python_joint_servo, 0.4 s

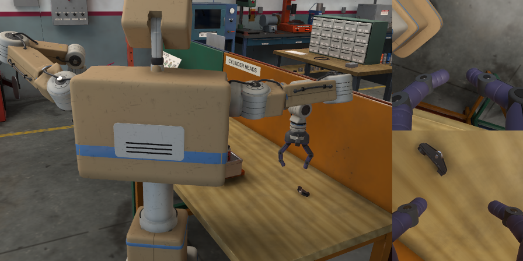R joints 104 71 -118 102 -76 0 40, 321 -489 102, -1 -4 -100, 18 98 -4, 69, tips 0 -43 146, 0 43 146. L joints 129 58 -124 134 -77 14 37, 284 351 201, 0 0 -100, 56 83 0, 18, tips 0 18 146, 0 -17 146. Torso joints 593. Base. Camera -1005 -193 750, 93 7 -37, 9 -100 3
right.servo_j([1.820, 1.235, -2.067, 1.773, -1.318, -0.005, 0.703])
right.gripper.move(0.069)
right.move_thumb(0.000, -0.043, 0.146)
right.move_index(0.000, 0.043, 0.146)
left.servo_j([2.252, 1.017, -2.161, 2.332, -1.340, 0.246, 0.641])
left.gripper.move(0.018)
left.move_thumb(0.000, 0.018, 0.146)
left.move_index(0.000, -0.017, 0.146)
torso.move(0.593)
base.move(0.000, 0.000, 0.000)

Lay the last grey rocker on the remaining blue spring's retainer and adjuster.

right.servo_j([1.726, 1.332, -2.030, 1.832, -1.254, -0.109, 1.194])
left.move_thumb(0.000, 0.017, 0.145)
